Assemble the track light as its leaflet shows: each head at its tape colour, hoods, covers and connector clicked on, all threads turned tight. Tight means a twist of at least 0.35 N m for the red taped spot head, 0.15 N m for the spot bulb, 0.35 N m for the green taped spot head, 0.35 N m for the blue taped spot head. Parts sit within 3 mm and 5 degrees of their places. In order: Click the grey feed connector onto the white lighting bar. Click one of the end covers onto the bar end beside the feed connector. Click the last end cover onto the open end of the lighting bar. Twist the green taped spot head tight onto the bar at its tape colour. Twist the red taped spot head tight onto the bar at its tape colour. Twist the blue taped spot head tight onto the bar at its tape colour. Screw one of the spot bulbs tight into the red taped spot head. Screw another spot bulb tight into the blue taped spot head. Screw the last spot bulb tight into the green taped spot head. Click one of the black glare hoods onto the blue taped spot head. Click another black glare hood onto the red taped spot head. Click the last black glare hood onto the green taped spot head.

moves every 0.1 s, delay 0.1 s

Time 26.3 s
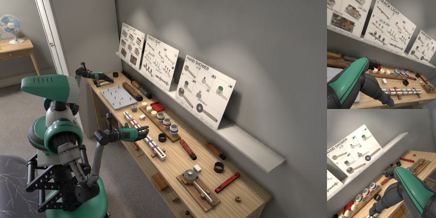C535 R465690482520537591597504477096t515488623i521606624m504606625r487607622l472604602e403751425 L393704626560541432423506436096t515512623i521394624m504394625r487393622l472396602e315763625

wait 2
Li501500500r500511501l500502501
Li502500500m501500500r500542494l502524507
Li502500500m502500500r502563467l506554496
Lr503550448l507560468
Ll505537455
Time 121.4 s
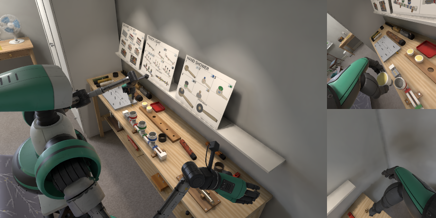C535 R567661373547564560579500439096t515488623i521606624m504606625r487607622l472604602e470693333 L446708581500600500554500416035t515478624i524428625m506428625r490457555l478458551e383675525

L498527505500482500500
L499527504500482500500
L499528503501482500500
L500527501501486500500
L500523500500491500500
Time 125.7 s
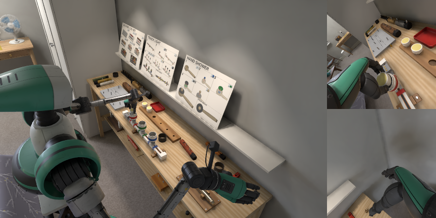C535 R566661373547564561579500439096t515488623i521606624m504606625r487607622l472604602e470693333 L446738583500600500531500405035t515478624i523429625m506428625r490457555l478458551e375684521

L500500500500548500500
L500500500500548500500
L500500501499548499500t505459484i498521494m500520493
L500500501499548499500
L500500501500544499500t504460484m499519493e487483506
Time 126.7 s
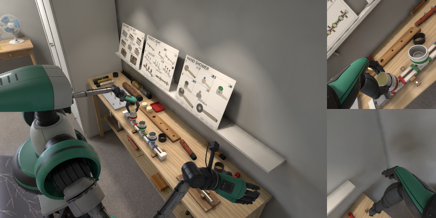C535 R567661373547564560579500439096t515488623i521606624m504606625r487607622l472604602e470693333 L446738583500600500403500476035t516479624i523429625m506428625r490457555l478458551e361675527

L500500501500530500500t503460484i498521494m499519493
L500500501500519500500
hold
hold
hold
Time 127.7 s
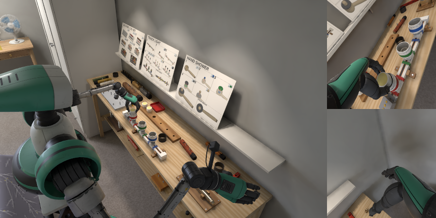C535 R567662373547564560579500439096t515488623i521606624m504606625r487607622l472604602e470693333 L446738583499600500400499492040t516482624i524426626m506427625r490457555l478458551e363675527

L500499499500463499500t501501500i500498500m500497500
L501500498500462499500t500507500i500493500m500493500r500502504l500501503e482499498
L502500498499460499500t499506500i500493500m500494500r500501503e493514492
L501500499499458500500t499503500i500497500m500498500r500502506l501502506e502522489
L500500501500455500500t499499500i500501500l500501503
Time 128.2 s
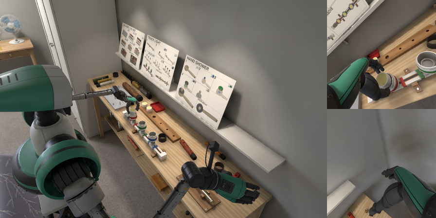C535 R567661373547564560579500439096t515488623i521606624m504606625r487607622l472604602e470693333 L446738583500600499431500428053t516487624i524419626m506420625r490459559l478460555e356678524

L500500501500453500500l500500503
L500499501500452500500r500500502l500500502
L500499501499451501500r500500502
L500501500499451501500r500500502
L501501499499452501500r500500502l501500501
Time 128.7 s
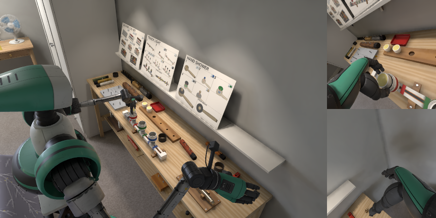C535 R567661373547564560579500439096t515488623i521606624m504606625r487607622l472604602e470693333 L446738583501600500512500401050t515486624i524421626m506421625r490459564l478460558e372687520

L501500499499452501500r500500502
L500500499499454501500
L500500498499460501500l500501501
L500500498499470501500
L500500498499484501500
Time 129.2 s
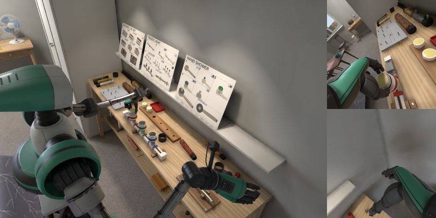C535 R567661373547564560579500439096t515488623i521606624m504606625r487607622l472604602e470693333 L446738584501600501577500436050t515486624i524421626m506421625r490460566l479461560e398683515

hold
hold
hold
hold
Lt500499500i500501500m500501500
L500500500500504500500t500493500i500505500m500505500
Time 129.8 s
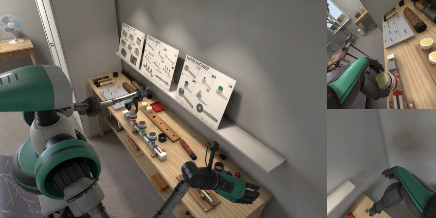C535 R567661373547564560579500439096t515488623i521606624m504606625r487607622l472604602e470693333 L446738583500600500580500440050t515486624i524421626m506421625r490459566l479461560e400681515

L500500500500515500500t500490500i500505500
L499500500500526501500t500495500i500506500m500505500e465513506
L499500500500537500500t500501500i500506500m501500500
L499500500500545500500t500492498i499504499m500504499l500500499
L499500499500548500500t501474493i498510497m500512496r500500498l501499498
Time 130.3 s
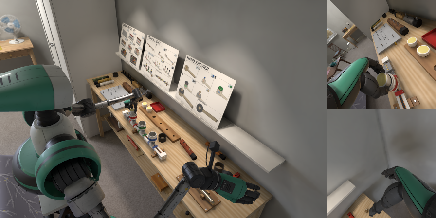C535 R567661373547564561579500439096t515488623i521606624m504606625r487607622l472604602e470693333 L446738583500600500546500411040t516482625i524428626m506425626r490459566l479461560e381687518

L499500499500548500500t502460485i498517495m499518493r500500497l501500497
L499500500500548500500t502458483i498520494m499520493r500500497l501500497e454488510
L498499500500548499500t502458483i498521494m499521493r500500497
L498499501500548499500r500500497l501500498
L498500502500547499500t501462485i498520494m500520493r500500497l500500498
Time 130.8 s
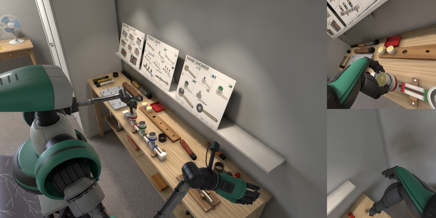C535 R567662373547564561579500439096t515488623i521606624m504606625r487607622l472604602e470693333 L446738582499600500459499409035t517478624i524429625m505427625r490460562l479461556e359682523

L498499502500544499500t500465488i498517496m501517494r500500497l500500498
L499499502500542499500t499470490i498514496m501514495l500500498e497487506
L499499503500540499500t499473492i498513497m500513496r500499497l500499498
L498499503500539500500t498476493i499511497m500511496
L499500503501539500500t498479495i499509498m500510497l500499499
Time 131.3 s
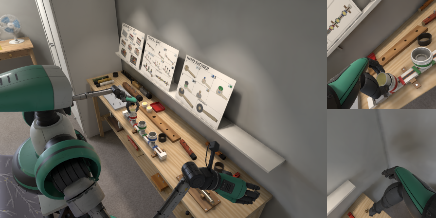C535 R567661373547564560579500439096t515488623i521606624m504606625r487607622l472604602e470693333 L446738582499600499406499466036t517478624i524429625m506427625r490459558l479460553e360677525

L499500504500536499500r499499499l500499499
L500499503500529499500t498476493i498511497m499512496
L500499503500516499500t498472492i498513497m499514496r500499499l500499499
Lt499470490i498514496m499515495r500499499
Lt499467489i498515496m500516495
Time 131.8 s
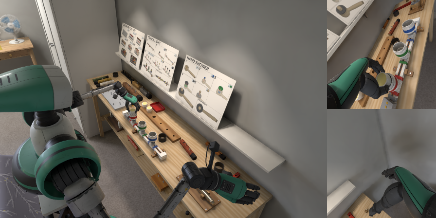C535 R567661373547564560579500439096t515488623i521606624m504606625r487607622l472604602e470693333 L446739582500600500401500515036t517479624i524429625m506427625r490458556l478459551e371677526

hold
L500500501500500500500r500499500
hold
hold
hold
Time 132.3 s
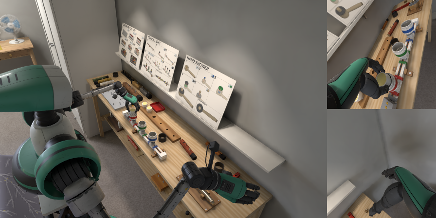C535 R567661373547564560579500439096t515488623i521606624m504606625r487607622l472604602e470693333 L446739582500600500401500515035t516478624i525429625m507427625r490457556l478458551e371677526

L500500500
hold
hold
hold
L500500500
hold
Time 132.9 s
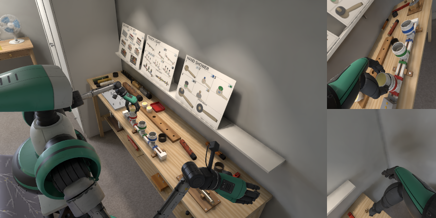C535 R567661373547564560579500439096t515488623i521606624m504606625r487607622l472604602e470693333 L446739582500600500401500515035t515478624i525429625m507426625r490457556l478458551e370677526

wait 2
Lt502469490
L501499502500499500500t501485497i499507499m499508498
L501499504500496500500t500501500i500499500m500500501
L501499504500485500500m500499500
L500500503500473500500t499501500i500498500m500498500
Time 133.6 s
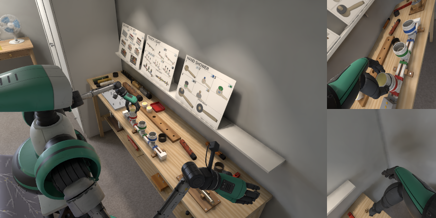C535 R567661373547564560579500439096t515488623i521606624m504606625r487607622l472604602e470693333 L446738583500600500400500505040t516481625i525428625m507425626r490457556l478458551e368678526

L500500501500465500500t499501500i500498500m500498500
L500500499500460499500t499502500i500498500m500496500e473506494
L501500498500457499500t500506500i499494500m500495500r500500503l500501501e484518487
L501499499500455500500t500504500i499495500m500498500r500503506l501502505e496522486
L501500500500453500500i499497500r500501504l500501504
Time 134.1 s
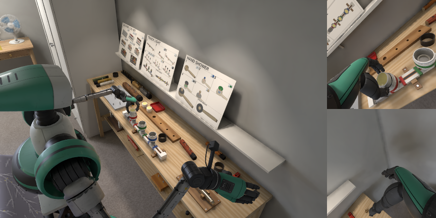C535 R566661373547564560579500439096t515488623i521606624m504606625r487607622l472604602e470693333 L446738583500600499423500436050t515486625i524421625m507420626r490458559l478460553e357683521

L501500500500452500500r500502504l500501503
L501500500500452500500t500499500r500502503l500500502
L500500501500451501500r500502503
L500501500499451501500r500500502l501500502
L501500500499452501500r500500502
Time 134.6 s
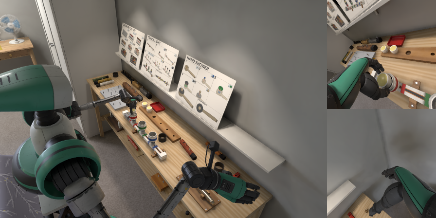C535 R567661373547564560579500439096t515488623i521606624m504606625r487607622l472604602e470693333 L446738583501600500503500400049t515485625i524421625m507421626r490461564l478460557e371691516

L501500499500452501500r500499502l500500502
L500500499500452501500
L500500499499456501500
L500500498498464501500l501500501
L500500498499477501500
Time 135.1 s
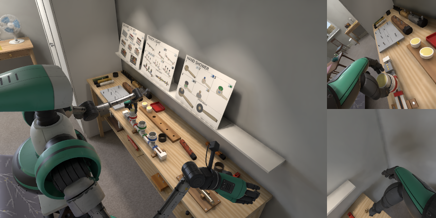C535 R567661373547564560579500438096t515488623i521606624m504606625r487607622l472604602e470693333 L446738584501600500574499433049t515485625i524421625m507421626r490460566l478460559e398685513

L500500498
L500500499499498501500
hold
hold
L500500499500501500500t500499500i500501500m499502500
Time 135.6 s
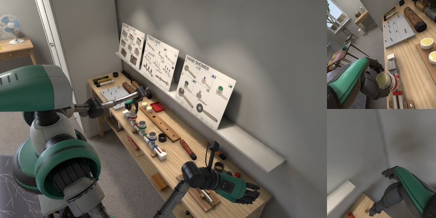C535 R567661373547564560579500439096t515488623i521606624m504606625r487607622l472604602e470693333 L446738583500600500580500440049t515485625i524421625m507421626r490460566l479460559e402682513

L500500499500504500500t500495500i500507500m499506500
L499500500500515500500i500510500
L499500500500527500500t500495500i500505500m500506500e465519504
L500500500501537500500t500495500m500500499
L500500500501544500500t501484497i499507499m500508498r500500498l500500499
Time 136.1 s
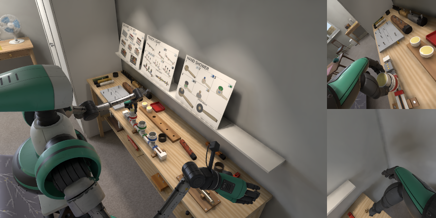C535 R567661373547564561579500439096t515488623i521606624m504606625r487607622l472604602e470693333 L446738583500600500553500415040t515482625i524427626m506426626r490460566l479460559e388690514

L500500499500548500500t502469490i498515496m500515494r500500497l500500497
L499500500500549500500t504458482i498522493m500522491
L499500500500548500500t503460484m500521492r500500497l500500498e453492509
L499499501500548499500m499522492r500500497l500500498
L499499501500548499500t503462486i497520494m499521492r500500497l501499498
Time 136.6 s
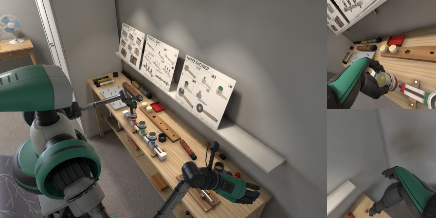C535 R567661373547564561579500439096t515488623i521606624m504606625r487607622l472604602e470693333 L446739583499600500466500406035t516479624i525430625m507427625r490460562l479460556e364689518

L499499501500548499500t502466488i497517495m499518494r500500497l501499498
L499499502500546499500t501471491i497515496m499516495r500500497l500499498
L499499502500544499500t501476493i497512497m499513496l500500498
L499499503500543499500t500479495i498511498m500512497r500499498l500500498
L498499503500543500500t500480495i499510498l500499498
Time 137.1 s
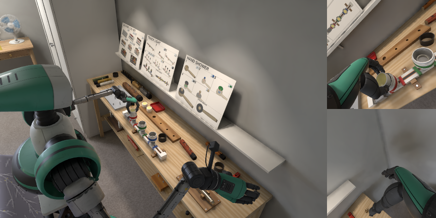C535 R567661373547564560579500439096t515488623i521606624m504606625r487607622l472604602e470693333 L446739582499600500407499464036t516479624i524429625m506428625r491460558l479459553e360682522

L499499503500540500500t499478495i499511498r499499498
L499500503500536499500i498512497r499499499
L500499502500525499500t499474493i498513497m500513496
L500499502t499473492r500498499
L500499502499502500500m500514495
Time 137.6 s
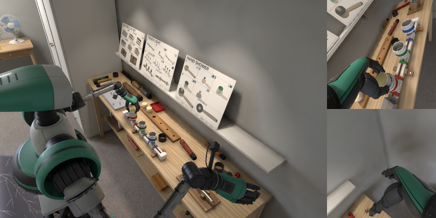C535 R567662373547564560579500439096t515488623i521606624m504606625r487607622l472604602e470693333 L446739582500600500401500516036t517480624i524429625m507428626r490458556l478458551e373679524

hold
hold
L500500500500500500500
hold
hold
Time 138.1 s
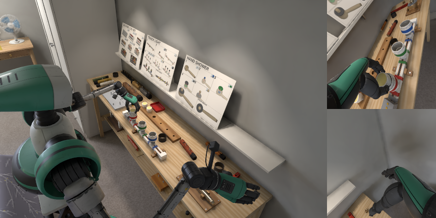C535 R567661373547564560579500439096t515488623i521606624m504606625r487607622l472604602e470693333 L446739582500600500401500517036t516480624i524429625m507428626r490457556l478458551e373679524

hold
hold
L500500500
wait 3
L500499502500499500500t499482496i499509498m499509497
L500499503500496500500t500496500i500502500m500502500
L500499503500485500500t500501500i500499500m500499500
L500500503500473500500t500501500i499498500m500499500
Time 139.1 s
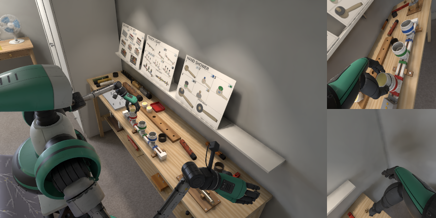C535 R567661373547564560579500439096t515488623i521606624m504606625r487607622l472604602e470693333 L446739583500600500401500512038t516481625i525429626m507427626r490457556l478458551e370680524

L500500501500463500500t500501500i499498500m500498500
L501500499500457500500t500502500i499498500m500497500e472514489
L501500498500455499500t500505500i500494500m500494500r500501502l500501501e485521485
L500500499500454499500t500504500m500496500r500500504l500500503
L501499500500453500500t500502500i500497500r500501504l500501503
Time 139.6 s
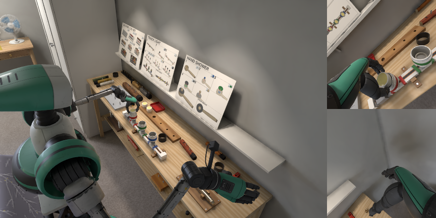C535 R566661373547564560579500439096t515488623i521606624m504606625r487607622l472604602e470693333 L446739583500600500419500442048t515485625i524423626m507422626r490458557l478459552e359688519

L501500500500452500500r500503504l501502506
L501501500500451500500t500499500i499500500r500502504
L501500500499451501500r500502504l500500503
L500500500499451501500r500500502l500500502
L500500500500451501500r500500502
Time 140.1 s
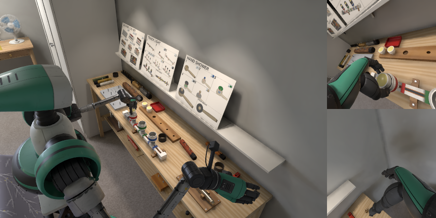C535 R567661373547564560579500439096t515488623i521606624m504606625r487607622l472604602e470693333 L446739583501600499495499400050t516486625i524421626m507421626r490460564l478460558e374694513

L501501500500451501500
L501500499499452501500r500500502
L501500498499457501500
L500500498499464501500
L500500498499478501500
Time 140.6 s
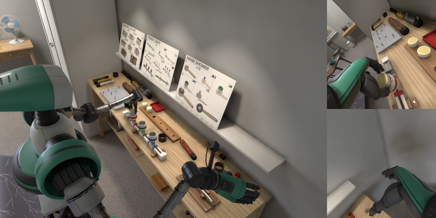C535 R567661373547564560579500439096t515488623i521606624m504606625r487607622l472604602e470693333 L446739584501600501572500430050t516485625i523421626m507421626r490460566l479461559e400686511

L500499498499492501500
hold
hold
L500500500500501500500t499498500i500502500m500503500
L500500500500504500500t499493500i500505500m500506500
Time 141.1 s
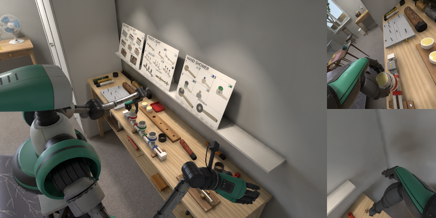C535 R567661373547564560579500439096t515488623i521606624m504606625r487607622l472604602e470693333 L446739583500600500580500440049t516485625i523421626m507421626r490460566l479461559e403684511

L500500500500515501500t500495500i500506500
L500500500500527500500t500495500i500506500m500506500
L499500500500538500500t500500499m500502499e455523502
L499500500500545500500t501484496i499507498m499509497r500499498l500500499
L500500499500548500500t502467490i499514496m499515494r500500497l500500497
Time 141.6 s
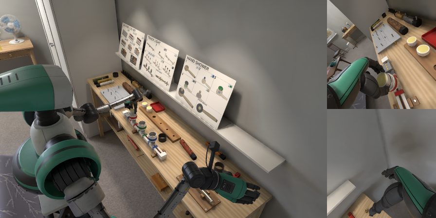C535 R567661373547564561579500439096t515488623i521606624m504606625r487607622l472604602e470693333 L446739583500600500545500411040t516482624i524428626m507427626r490460566l479461559e385693512

L500500499500549499500t504456483i498519494m499520492r500500497l501500497
L499500500500549499500t503458483i498519494m500520492r500500497
L499499501500549499500t503458483i498521494m500522492r500500497l501499498e458490511
L499499501500548499500t502460484i498520494m500521492r500500497l500500498
L499500501500548499500t502463486i498518495m500519493r500500497l500500498
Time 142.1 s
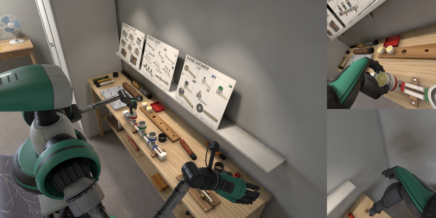C535 R567661373547564561579500439096t515488623i521606624m504606625r487607622l472604602e470693333 L446739583499600499457499410035t516478624i524429625m506427625r490460561l479460555e362691516

L499499502500547499500t501468489i497515496m499517494r500500497l500500498
L499499502500546499500t501473492i498512497m499514496l500499498
L499500502500546499500t500476494i498511498m500513497r500499498l500499498
L499500503500546499500t500478495i499510498m501512497
L500500503500541499500t499479495l500499499
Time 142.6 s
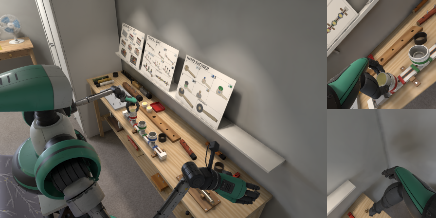C535 R567661373547564560579500439096t515488623i521606624m504606625r487607622l472604602e470693333 L446739582499600500403499476036t516479624i524428625m506427626r490459558l479459552e365684522

L500500503500535499500t498480495m500511497r499499499l500499499
L500499502500522499500t498478494m499511496
Lt499474493i498512497m499513496r500499499
Lt499472492i498513497m499515495r500498499
L500499502500500500500t499470491i498514497
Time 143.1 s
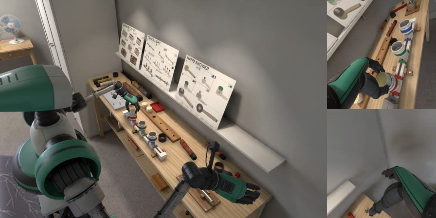C535 R567661373547564560579500439096t515488623i521606624m504606625r487607622l472604602e470693333 L446739583500600500402500518036t517479624i524429625m506427626r490458556l478458551e375680524

hold
L500500500i498514496
hold
L500500501
hold
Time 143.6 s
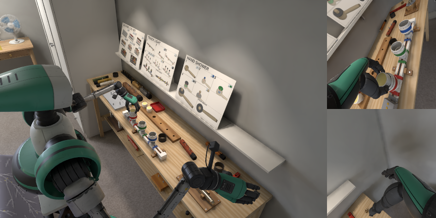C535 R567661373547564560579500439096t515488623i521606624m504606625r487607622l472604602e470693333 L446739582500600501402500519036t516479624i524429625m506427626r490457556l478458551e374681524

Lt499472492i498513497
L501500502t499486497i499506499m500507498
L501499503499498500500t501500500i500499500m500500501
L501499503499489500500t500501500m500499500
L500500503500477500500t500501500i500499500m500498500
L500500501500467500500t499501500i500498500
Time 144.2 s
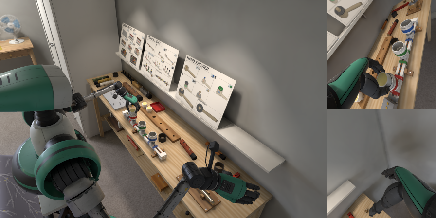C535 R567661373547564560579500439096t515488623i521606624m504606625r487607622l472604602e470693333 L446739583500600500400500508040t516482625i525427625m506426626r490457556l478458551e370683523

L500500499499459499500t500502500i500497500m500496500e468513491
L501500498499455499500t500505500i499494500m500495500r500500503l500500502e477516487
L501499499500454499500t500504500i499496500r500501504l500501504
L501499500500453500500t499502500m500499500r500502507l501502506
L501500500500452500500r500501504l500501503
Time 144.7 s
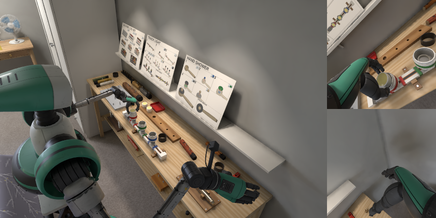C535 R566661373547564560579500439096t515488623i521606624m504606625r487607622l472604602e470693333 L446739583500600500424500435050t515486625i524421625m506421626r490458559l478459554e360690517

L501501500500451500500t500499500m500500499r500500503l500500502
L501501501500450500500r500500502l500500502
L500501501499450501500
L500500500499451501500r500500502
L501500500499451501500r500501501
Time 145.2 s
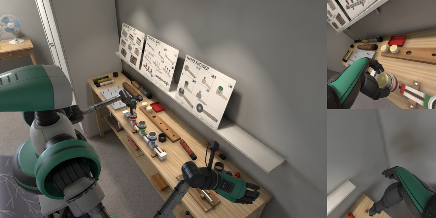C535 R567661373547564560579500439096t515488623i521606624m504606625r487607622l472604602e470693333 L446739583502600500505500400050t515485625i524421625m506421625r490459564l478460558e377696512

L501500499499450502500r500501501l501501501
L501500499499454502500r500501501
L501499499499461501500
L500499498499472501500
L500499498499486501500
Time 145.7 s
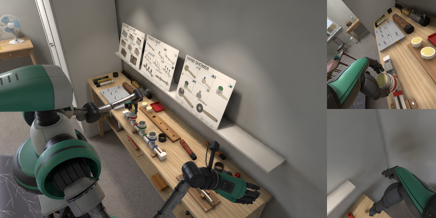C535 R567661373547564560579500439096t515488623i521606624m504606625r487607622l472604602e470693333 L447739584501600500576499435050t515485625i524421625m506421625r490460566l479461559e402685511

hold
L499500499500500501500
hold
L500500500500501500500t500495500i500505500m500505500
L501499500500502500500t500489500i500511500m500510500
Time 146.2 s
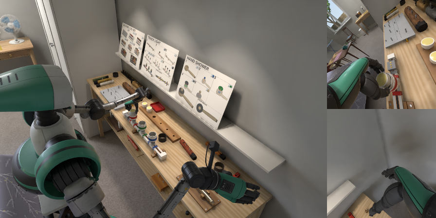C535 R567661373547564560579500439096t515488623i521606624m504606625r487607622l472604602e470693333 L446739583500600500580500440049t515485625i524421625m506421625r490460566l479461559e404684511

L500500500500508500500t500488500i500512500m500512500
L500500500500520500500t500495499i500502500m500502500
L500500499500533500500t502478494i499508498m500509497r500500498l500500498
L500501499500544500500t503463486i498515495m500516493r500500497e449525502
L499501500500550500500t504459483i498519494m499519492r500500497l501500497
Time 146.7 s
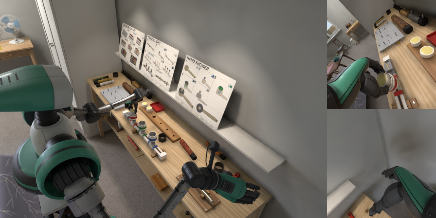C535 R567661373547564561579500439096t515488623i521606624m504606625r487607622l472604602e470693333 L447739583500600500553500415036t516478625i524428626m506426626r490460565l479461558e389693511

L499500500500552500500t504457482i497522493m499522491r500500497
L499500501500552499500t503458482r500500497l501499498
L499500501500551499500r500500497l500500498
L499500501501551499500r500500497l500500498
L499500502501552499500
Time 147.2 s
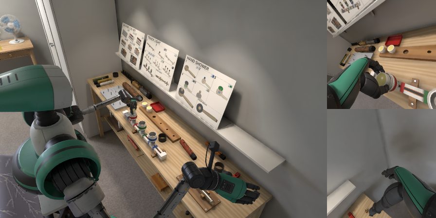C535 R567661373547564561579500439096t515488623i521606624m504606625r487607622l472604602e470693333 L447739582499600499461499408035t517478624i523429625m505427625r490460560l479461555e364694514

L499499502500548499500t502458482r500499497l500499498
L499499503500541499500
L499499503501529499500
L500499503501514499500t501458482r499499499l500499499
hold
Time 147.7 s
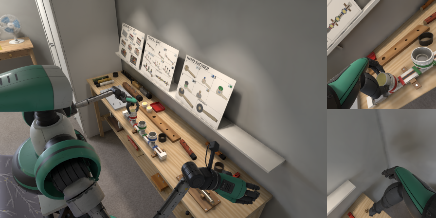C535 R567661373547564560579500439096t515488623i521606624m504606625r487607622l472604602e470693333 L446740582499600500410500456035t517478624i523429625m505428625r490459557l479460552e361688519

hold
L500499503500505499500r500499499l500499499
L500499503500511499500
L500499503500514500500
L500499503500514500500
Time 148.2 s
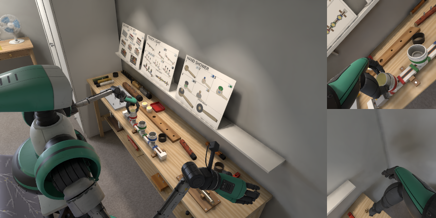C535 R567661373547564560579500439096t515488623i521606624m504606625r487607622l472604602e470693333 L446740582500600500405500468035t517478624i523429625m505428625r490458556l478458551e363687520

L500499503500513499500t499458482r500499500
L500499503500513499500
L500499503501514499500
L501499504501514500500
L501499504500514500500
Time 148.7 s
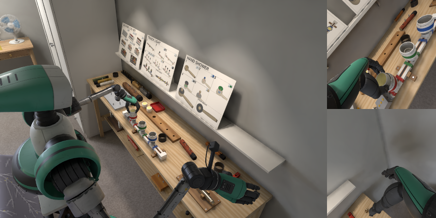C535 R566661372547564560579500439096t515488623i521606624m504606625r487607622l472604602e470693333 L446740582500600500400500493035t516478624i523429625m505427625r490457556l478458551e368685521

L500499504500514499500
L501499504500514499500
L501499504500514500500
L501499504501514500500
L501499503501513500500t497458482m501521492
